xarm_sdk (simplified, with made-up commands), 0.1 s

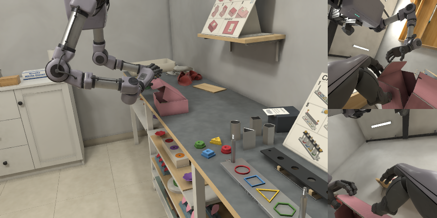R 274 -60 1009, 58 75 -33, 30 18 94, 64, tips 15 7 124, 24 86 126, 5 87 125, -14 86 122, -36 87 109. L 319 105 941, 49 -83 -26, 26 42 -87, 53, tips 15 -13 124, 24 -82 126, 5 -79 125, -13 -74 122, -34 -75 110. Base. Camera 124 -1464 1318, 13 93 -33, 98 -16 -8
right.set_servo_cartesian([273.9, -60.0, 1009.0, 109.3, -6.6, 139.8])
right.set_gripper_position(565)
right.move_thumb(15.2, 7.5, 124.4)
right.move_index(24.0, 86.0, 125.9)
right.move_middle(5.0, 86.6, 125.4)
right.move_ring(-14.3, 86.4, 121.9)
right.move_little(-36.4, 86.7, 109.3)
left.set_servo_cartesian([318.6, 104.7, 940.5, -106.5, 25.0, -156.4])
left.set_gripper_position(468)
left.move_thumb(14.9, -12.9, 124.1)
left.move_index(23.7, -82.4, 125.7)
left.move_middle(5.0, -79.0, 125.0)
left.move_ring(-13.2, -74.1, 121.6)
left.move_little(-33.9, -75.1, 109.5)
base.move(0.0, 0.0, 0.0)

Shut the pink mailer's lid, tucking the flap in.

right.set_servo_cartesian([274.8, -16.4, 1004.0, 109.3, -6.5, 140.0])
right.set_gripper_position(564)
right.move_thumb(15.3, 7.5, 124.4)
right.move_index(23.8, 86.0, 125.9)
right.move_middle(5.0, 86.8, 125.5)
right.move_ring(-14.0, 86.6, 121.9)
right.move_little(-36.9, 87.3, 109.3)
left.set_servo_cartesian([318.5, 104.7, 940.2, -106.6, 25.0, -156.4])
left.set_gripper_position(453)
left.move_thumb(15.1, -12.4, 124.1)
left.move_index(23.7, -80.5, 125.6)
left.move_middle(5.0, -78.8, 125.0)
left.move_ring(-13.4, -73.9, 121.7)
left.move_little(-33.7, -75.6, 109.5)
base.move(0.1, 0.0, 0.0)
